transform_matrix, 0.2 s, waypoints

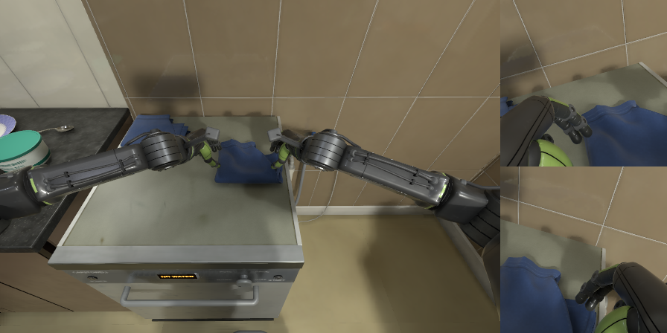R 573 -72 82, 21 38 -90, 98 -13 18, 43, tips 15 18 124, 23 76 125, 6 76 125, -10 41 66, -21 39 59. L 574 98 86, 22 -39 -89, -97 -13 -18, 44, tips 15 -17 124, 24 -76 125, 7 -76 125, -10 -40 66, -21 -39 59. Base. Head 0 46. Camera 104 0 529, 69 0 -72, 0 -100 0
right matrix: 0.045 0.976 0.212 0.573 0.915 -0.125 0.384 -0.072 0.402 0.176 -0.899 0.082; gripper: 0.043; thumb: 0.015 0.018 0.124; index: 0.023 0.076 0.125; middle: 0.006 0.076 0.125; ring: -0.010 0.041 0.066; little: -0.021 0.039 0.059
left matrix: 0.049 -0.974 0.221 0.574 -0.911 -0.134 -0.389 0.098 0.409 -0.183 -0.894 0.086; gripper: 0.044; thumb: 0.015 -0.017 0.124; index: 0.024 -0.076 0.125; middle: 0.007 -0.076 0.125; ring: -0.010 -0.040 0.066; little: -0.021 -0.039 0.059
base: 0.000 0.000 0.000
head: 0.000 0.801

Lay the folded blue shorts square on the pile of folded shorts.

right matrix: -0.025 0.975 0.220 0.555 0.932 -0.057 0.358 -0.068 0.362 0.214 -0.907 0.069
left matrix: -0.021 -0.973 0.229 0.556 -0.929 -0.065 -0.364 0.089 0.369 -0.220 -0.903 0.072; ring: -0.010 -0.040 0.065
